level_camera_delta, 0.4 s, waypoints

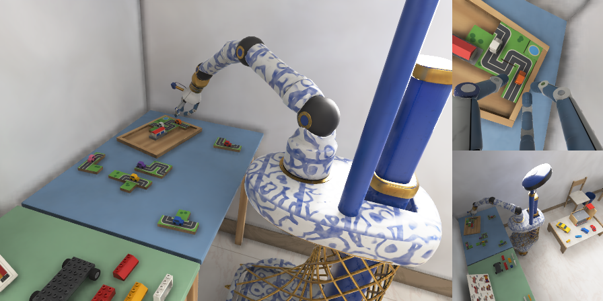R -162 613 1360, -39 88 28, 54 -3 84, 31, tips 0 -44 146, 12 7 147, -11 6 147. Base. Camera 1436, 4 51 86, 100 -7 0

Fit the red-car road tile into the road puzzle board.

R626495413511484487501t500499500i499500500m500500500 B500500500
